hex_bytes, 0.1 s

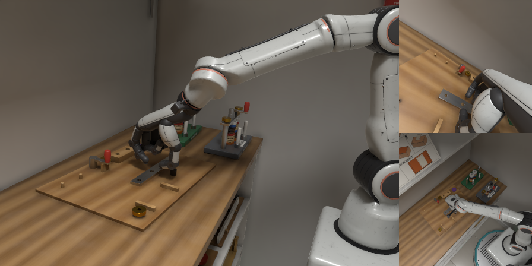R -87 383 845, 1 100 0, -87 0 50, 20, tips 24 38 155, 24 96 156, 9 62 105, -14 57 94, -30 56 85. Base. Camera 1276, 3 31 95, 100 -9 0

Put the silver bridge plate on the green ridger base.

80880A8037F97FE7CBDB8800800800800800800800800800800800800800800800800800800
